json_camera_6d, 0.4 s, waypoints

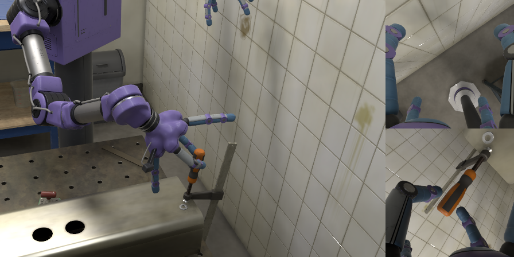R 11 78 1412, 64 51 58, -30 -53 79, 45, tips 0 -33 179, 146 0 158, 1 32 178, -145 0 158. L 151 -479 2072, 34 82 45, 52 24 -82, 195, tips 0 110 179, 110 0 179, 0 -110 179, -110 0 179. Camera 1136, 10 -83 -55
{"right": {"position": [0.011, 0.078, 1.412], "rotation": [-0.709, 0.680, 0.187, -0.300, -0.530, 0.793], "gripper": 0.045, "thumb": [0.000, -0.033, 0.179], "index": [0.146, 0.000, 0.158], "middle": [0.001, 0.032, 0.178], "ring": [-0.145, 0.000, 0.158]}, "left": {"position": [0.151, -0.479, 2.072], "rotation": [0.784, -0.515, 0.348, 0.519, 0.236, -0.821], "gripper": 0.195, "thumb": [0.000, 0.110, 0.179], "index": [0.110, 0.000, 0.179], "middle": [0.000, -0.110, 0.179], "ring": [-0.110, 0.000, 0.179]}}

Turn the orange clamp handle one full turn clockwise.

{"right": {"position": [0.011, 0.078, 1.411], "rotation": [-0.675, 0.729, 0.118, -0.452, -0.534, 0.715], "gripper": 0.045, "thumb": [0.000, -0.032, 0.179], "index": [0.146, 0.000, 0.157], "middle": [0.001, 0.032, 0.178], "ring": [-0.145, 0.000, 0.158]}, "left": {"position": [0.151, -0.479, 2.072], "rotation": [0.784, -0.514, 0.349, 0.520, 0.236, -0.821], "gripper": 0.195, "thumb": [0.000, 0.110, 0.179], "index": [0.110, 0.000, 0.179], "middle": [0.000, -0.110, 0.179], "ring": [-0.110, 0.000, 0.179]}}
